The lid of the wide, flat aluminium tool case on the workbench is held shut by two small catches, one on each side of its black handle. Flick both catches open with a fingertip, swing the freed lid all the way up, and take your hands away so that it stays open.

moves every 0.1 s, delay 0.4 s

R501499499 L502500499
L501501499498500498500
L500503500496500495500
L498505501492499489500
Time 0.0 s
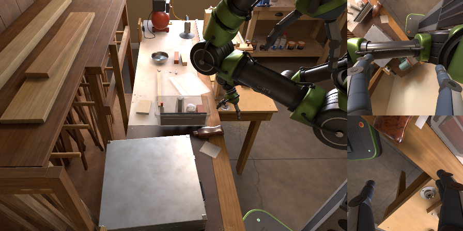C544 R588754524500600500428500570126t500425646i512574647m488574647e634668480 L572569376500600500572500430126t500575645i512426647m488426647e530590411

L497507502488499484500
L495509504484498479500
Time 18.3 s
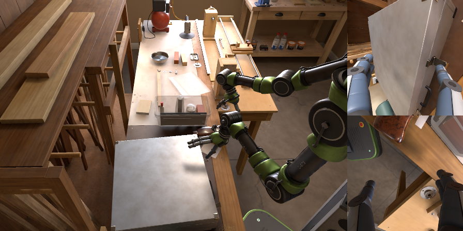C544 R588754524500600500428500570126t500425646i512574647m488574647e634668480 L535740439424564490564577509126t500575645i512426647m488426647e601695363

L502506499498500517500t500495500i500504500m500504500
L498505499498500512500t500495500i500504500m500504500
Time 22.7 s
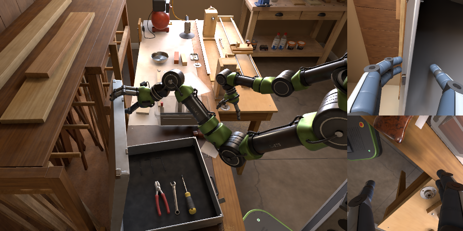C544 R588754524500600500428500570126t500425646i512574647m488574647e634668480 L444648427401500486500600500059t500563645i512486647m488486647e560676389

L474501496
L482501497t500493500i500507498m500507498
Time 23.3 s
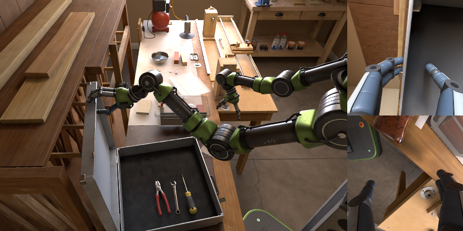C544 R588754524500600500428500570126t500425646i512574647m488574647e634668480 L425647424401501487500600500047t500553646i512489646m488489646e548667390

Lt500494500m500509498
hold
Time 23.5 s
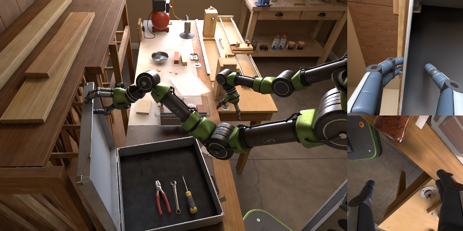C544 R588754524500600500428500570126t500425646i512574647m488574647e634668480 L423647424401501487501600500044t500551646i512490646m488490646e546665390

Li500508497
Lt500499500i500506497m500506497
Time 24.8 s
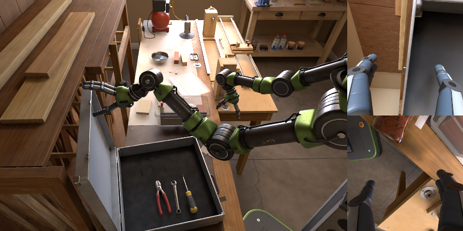C544 R588754524500600500428500570126t500425646i512574647m488574647e634668480 L427646425401501487501600500126t500575645i512430648m488429648e548667390

L575511493
L574512491
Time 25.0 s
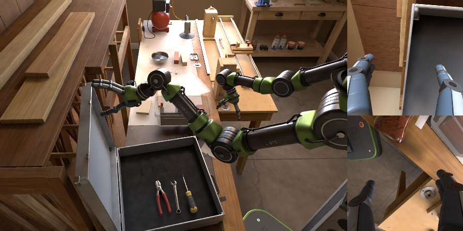C544 R588754524500600500428500570126t500425646i512574647m488574647e634668480 L436646426401501487500600500126t500575645i512427647m488427647e553671390

L572512491
L563511492
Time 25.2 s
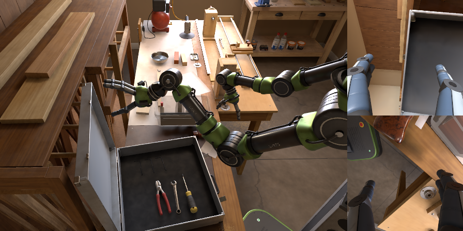C544 R588754524500600500428500570126t500425646i512574647m488574647e634668480 L446647426401501487501600500126t500575645i512426647m488426647e560676389

L551509493
L533505495
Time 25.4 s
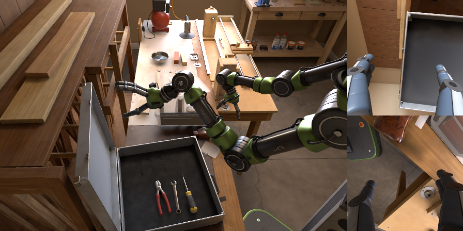C544 R588754524500600500428500570126t500425646i512574647m488574647e634668480 L458648425401501487500600500126t500575645i512426647m488426647e567681386

L518503497
hold
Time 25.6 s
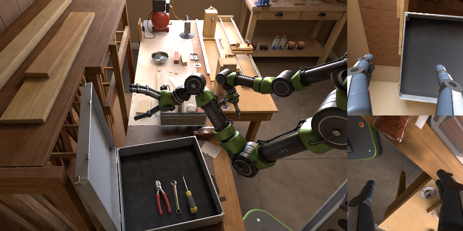C544 R588754524500600500428500570126t500425646i512574647m488574647e634668480 L469650424401501487501600500126t500575645i512426647m488426647e574685383

hold
hold
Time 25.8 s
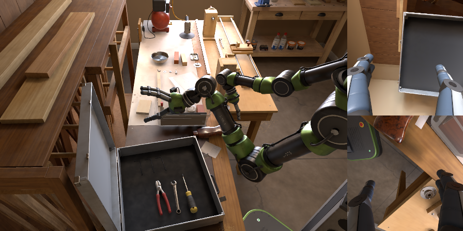C544 R588754524500600500428500570126t500425646i512574647m488574647e634668480 L477652423401501487501600500126t500575645i512426647m488426647e580688380

hold
hold
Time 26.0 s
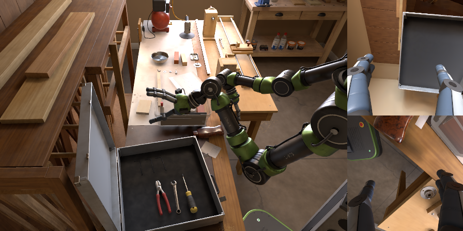C544 R588754524500600500428500570126t500425646i512574647m488574647e634668480 L481653422401500487500600500126t500575645i512426647m488426647e582689379

hold
hold
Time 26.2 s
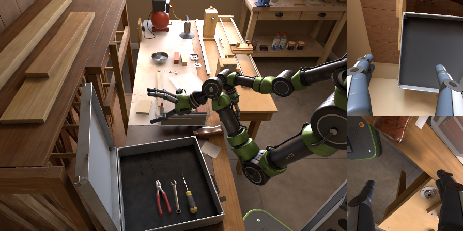C544 R588754524500600500428500570126t500425646i512574647m488574647e634668480 L482653422401500487500600500126t500575645i512426647m488426647e583689379

L501499499
hold
hold
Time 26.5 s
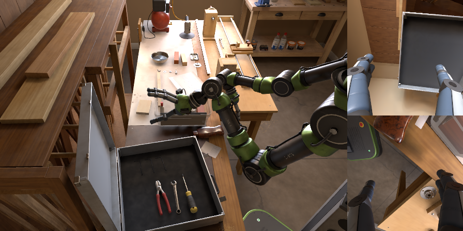C544 R588754524500600500428500570126t500425646i512574647m488574647e634668480 L482653422401500487500600500126t500575645i512426647m488426647e583689379

L500505490499504498500
L499513479498508495500
L498523465497512491500
L496530455496516488500
L495534449495518487500
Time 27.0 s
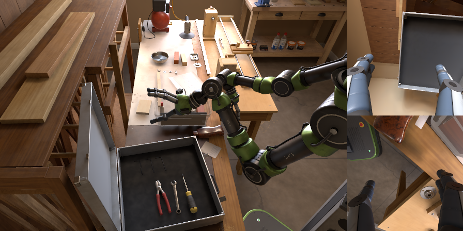C544 R588754524500600500428500570126t500425646i512574647m488574647e634668480 L482653422401501487500600500126t500575645i512426647m488426647e583689379

L495536447495519486500
L495537447495519486500
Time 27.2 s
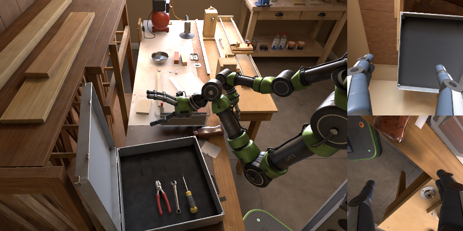C544 R588754524500600500428500570126t500425646i512574647m488574647e634668480 L481655419400503491503600499126t500575645i512426647m488426647e583690377

L495537447495520485500
L495538447495520485500
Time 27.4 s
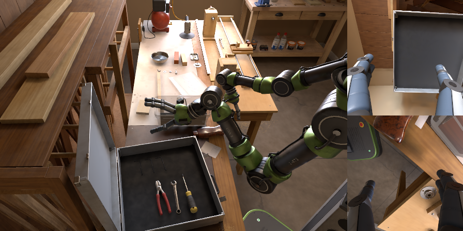C544 R588754524500600500428500570126t500425646i512574647m488574647e634668480 L480660413400509499509599496126t500575645i512426647m488426647e585691372

L494537447495520485500
L494537447495519485500
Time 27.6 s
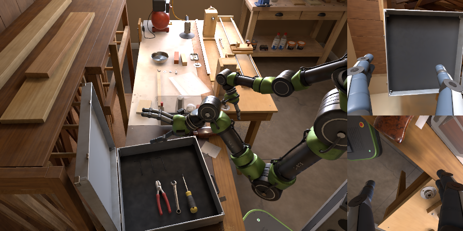C544 R588754524500600500428500570126t500425646i512574647m488574647e634668480 L479666405402516509516598492126t500575645i512426647m488426647e588693366

L494537447496519486500
L494537447496519486500
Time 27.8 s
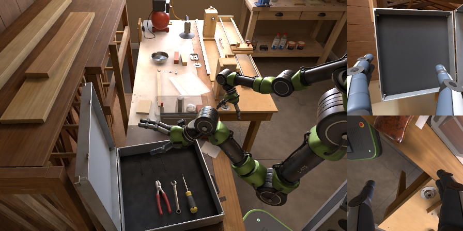C544 R588754524500600500428500570126t500425646i512574647m488574647e634668480 L478672397405524518522597487126t500575645i512426647m488426647e590694362

L494537447495520485500
L494537447495520485500
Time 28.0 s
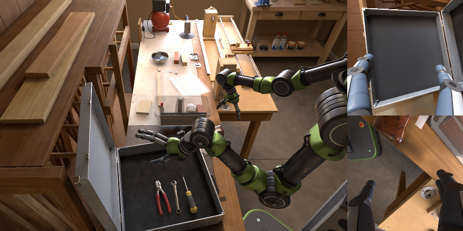C544 R588754524500600500428500570126t500425646i512574647m488574647e634668480 L477678389409532528528594482126t500575645i512426647m488426647e591694359

L494537447495520485500
L493539448495519486500
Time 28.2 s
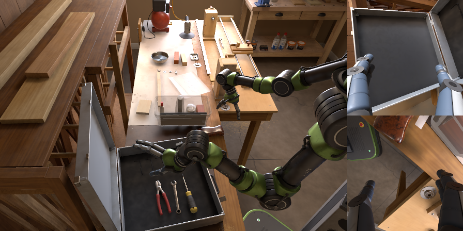C544 R588754524500600500428500570126t500425646i512574647m488574647e634668480 L476684382415540535533591476126t500575645i512426647m488426647e589694357

L493542450495518486500
L492549456496515489500
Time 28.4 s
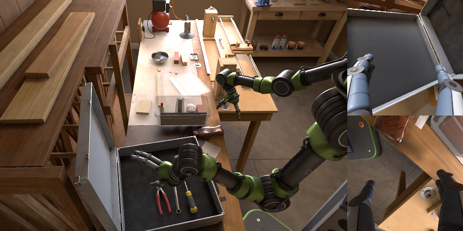C544 R588754524500600500428500570126t500425646i512574647m488574647e634668480 L475690374423547543537588470126t500575645i512426647m488426647e587693355

L492556465497511491500
L491563474
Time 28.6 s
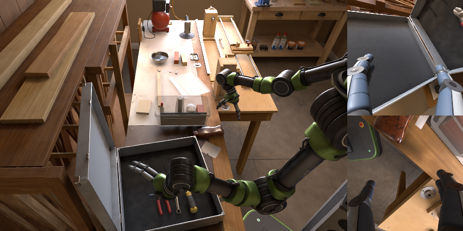C544 R588754524500600500428500570126t500425646i512574647m488574647e634668480 L474696366432554549540584464126t500575645i512426647m488426647e582692353

L491567482
L493569488
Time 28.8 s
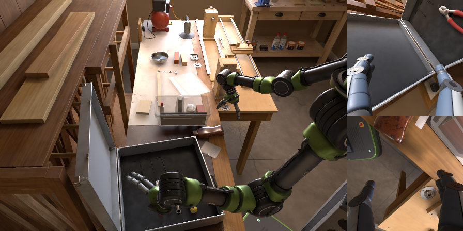C544 R588754524500600500428500570126t500425646i512574647m488574647e634668480 L472703359441560554542580458126t500575645i512426647m488426647e577691350

L495569493499500500500
L498560496
